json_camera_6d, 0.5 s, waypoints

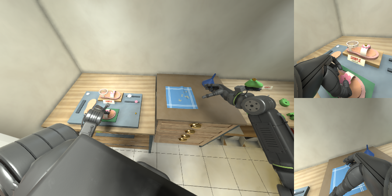R 313 -38 526, -75 6 65, 46 -66 59, 81, tips 13 -10 103, 18 89 104, 3 90 105, -11 90 102, -24 88 86. L -282 85 672, 26 26 93, 82 45 -35, 19, tips 14 -17 90, 14 -61 91, 5 -36 62, -8 -33 56, -18 -33 50. Base. Camera 666, 0 -63 -78
{"right": {"position": [0.313, -0.038, 0.526], "rotation": [-0.466, -0.751, -0.469, 0.464, -0.658, 0.593], "gripper": 0.081, "thumb": [0.013, -0.010, 0.103], "index": [0.018, 0.089, 0.104], "middle": [0.003, 0.090, 0.105], "ring": [-0.011, 0.090, 0.102], "little": [-0.024, 0.088, 0.086]}, "left": {"position": [-0.282, 0.085, 0.672], "rotation": [0.506, -0.857, 0.098, 0.823, 0.446, -0.351], "gripper": 0.019, "thumb": [0.014, -0.017, 0.090], "index": [0.014, -0.061, 0.091], "middle": [0.005, -0.036, 0.062], "ring": [-0.008, -0.033, 0.056], "little": [-0.018, -0.033, 0.050]}, "base": [0.000, 0.000, 0.000]}

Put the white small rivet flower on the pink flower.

{"right": {"position": [0.312, -0.038, 0.526], "rotation": [-0.471, -0.749, -0.465, 0.464, -0.659, 0.592], "gripper": 0.081, "thumb": [0.013, -0.010, 0.103], "index": [0.018, 0.089, 0.104], "middle": [0.003, 0.090, 0.105], "ring": [-0.011, 0.090, 0.102], "little": [-0.024, 0.088, 0.086]}, "left": {"position": [-0.332, 0.034, 0.688], "rotation": [0.434, -0.892, 0.127, 0.874, 0.383, -0.300], "gripper": 0.017, "thumb": [0.014, -0.018, 0.090], "index": [0.014, -0.061, 0.091], "middle": [0.005, -0.036, 0.062], "ring": [-0.009, -0.033, 0.055], "little": [-0.018, -0.033, 0.051]}, "base": [0.000, 0.000, 0.000]}
